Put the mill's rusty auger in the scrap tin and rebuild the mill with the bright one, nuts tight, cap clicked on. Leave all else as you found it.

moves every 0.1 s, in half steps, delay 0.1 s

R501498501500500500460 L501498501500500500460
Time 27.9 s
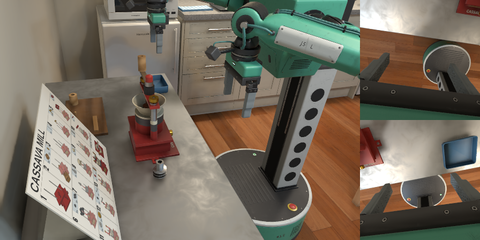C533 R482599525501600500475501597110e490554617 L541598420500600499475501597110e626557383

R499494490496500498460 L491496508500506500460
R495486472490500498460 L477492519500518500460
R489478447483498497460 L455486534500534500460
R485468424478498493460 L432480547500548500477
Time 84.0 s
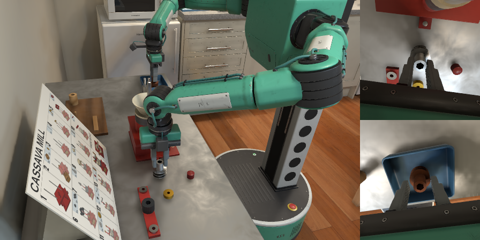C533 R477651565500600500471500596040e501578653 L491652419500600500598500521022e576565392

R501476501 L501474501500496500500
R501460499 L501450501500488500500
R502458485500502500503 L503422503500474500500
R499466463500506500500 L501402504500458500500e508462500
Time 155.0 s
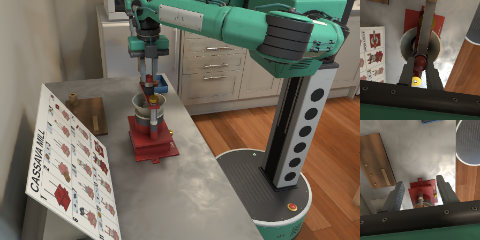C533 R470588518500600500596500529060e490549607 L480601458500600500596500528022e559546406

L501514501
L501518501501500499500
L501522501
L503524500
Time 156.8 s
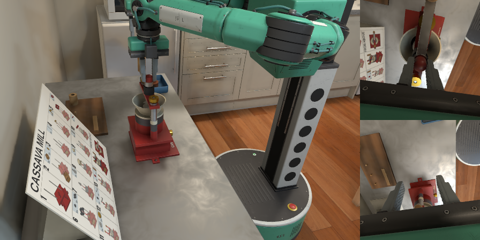C533 R470588518501600500596500529060e490549607 L480601458500600500596500528022e559547406

hold
hold
L503496500
L503498500500500500518
L503500503
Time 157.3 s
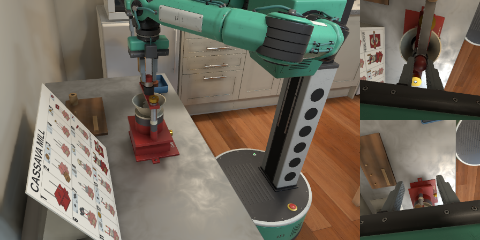C533 R470588518501600500596500529060e490549607 L480601458500600500596500528022e559547406

hold
hold
L501496501499500499520
L503476500
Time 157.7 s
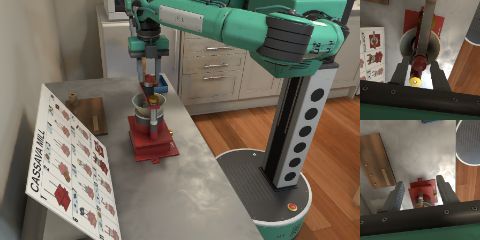C533 R470588518501600500596500529060e490549607 L480601458500600500596500528050e558547406

L504456499
L510448490
L519450474e522478491
L533456448
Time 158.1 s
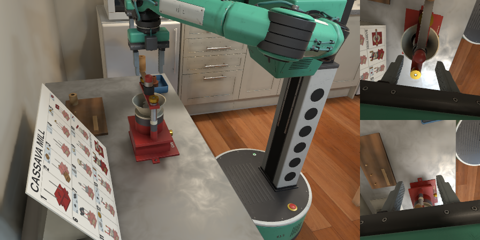C533 R470588518501600500596500529060e490549607 L481594457500600500596500528060e560545406

L545462425
L553472416
L553478413
L544482427500500500500e556504470
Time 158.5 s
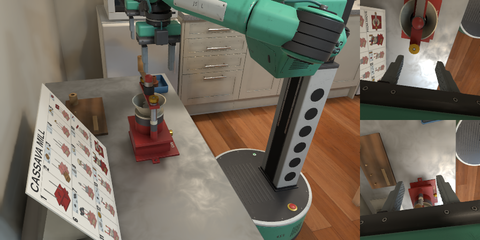C533 R470588518501600500596500529060e490549607 L491585439500600500596500528060e576544396

L535486443
L520490471499500501500
L507496493
hold
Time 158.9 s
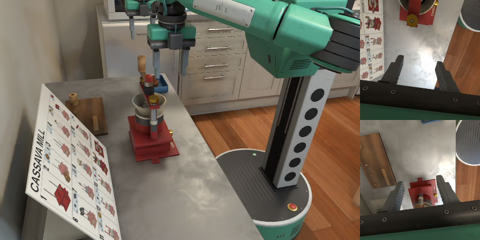C533 R470588518500600500596500529060e490549607 L497583429499600500596500528060e582544393

hold
hold
hold
hold
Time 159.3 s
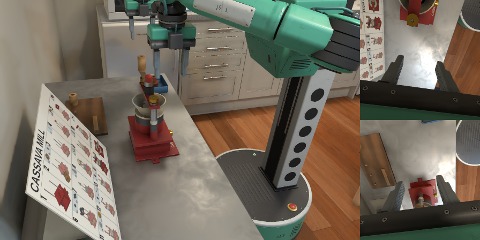C533 R470588518501600500596500529060e490549607 L497583429500600500596500528060e582544393

hold
hold
hold
hold
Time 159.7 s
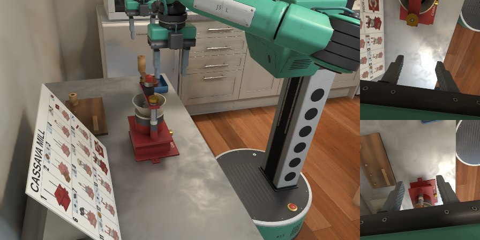C533 R470588518501600500596500529060e490549607 L497583429500600500596500528060e582544393

hold
hold
hold
hold
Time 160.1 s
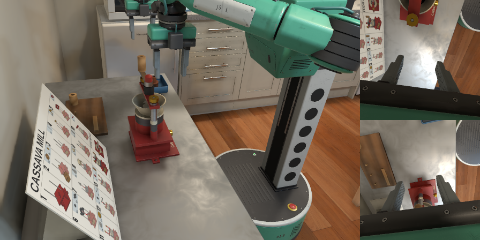C533 R470588518501600500596500529060e490549607 L497583429500600500596500528060e582544393

done
